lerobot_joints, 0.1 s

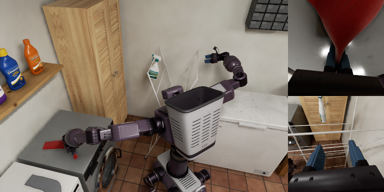R joints 84 132 -75 84 1 64 -91, 491 -646 456, 76 56 -33, 63 -74 23, 57. L joints 41 103 -66 74 118 -55 163, 463 747 13, 0 0 -100, 9 -100 0, 8. Torso joints 182. Camera -647 747 1299, 68 -41 -61, -52 -86 -1
{"right_j1.pos": 84.3, "right_j2.pos": 132.2, "right_j3.pos": -75.4, "right_j4.pos": 84.3, "right_j5.pos": 1.2, "right_j6.pos": 64.2, "right_j7.pos": -90.5, "right_grip.pos": 61, "left_j1.pos": 40.8, "left_j2.pos": 102.6, "left_j3.pos": -65.7, "left_j4.pos": 74.2, "left_j5.pos": 118.0, "left_j6.pos": -54.5, "left_j7.pos": 162.6, "left_grip.pos": 9, "t1.pos": 182.4}

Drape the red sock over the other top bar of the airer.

{"right_j1.pos": 84.3, "right_j2.pos": 132.2, "right_j3.pos": -75.5, "right_j4.pos": 84.2, "right_j5.pos": 1.3, "right_j6.pos": 64.2, "right_j7.pos": -90.5, "right_grip.pos": 60, "left_j1.pos": 41.0, "left_j2.pos": 103.9, "left_j3.pos": -65.2, "left_j4.pos": 75.0, "left_j5.pos": 118.4, "left_j6.pos": -55.4, "left_j7.pos": 162.7, "left_grip.pos": 5, "t1.pos": 182.4}
